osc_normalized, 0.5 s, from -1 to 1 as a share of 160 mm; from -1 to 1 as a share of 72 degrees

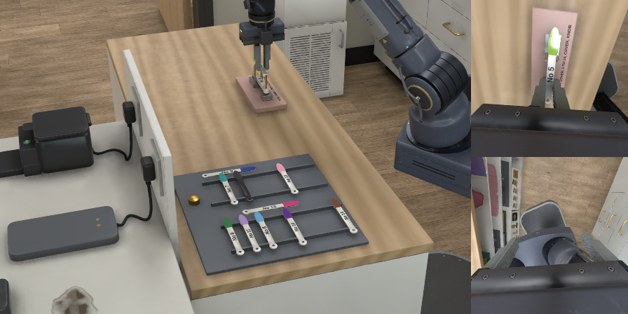R 251 -170 281, 0 0 -100, -31 -95 0, 110. L 566 205 102, 0 0 -100, -54 -84 0, 11. Base. Camera -666 1672 1000, 57 -63 -53, -75 -66 -2

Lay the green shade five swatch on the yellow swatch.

[0.000, 0.000, 0.000, 0.000, 0.000, 0.000, -1.00, -0.002, -0.001, -0.217, 0.000, 0.000, 0.000, 0.85, 0.000, 0.000, 0.000]
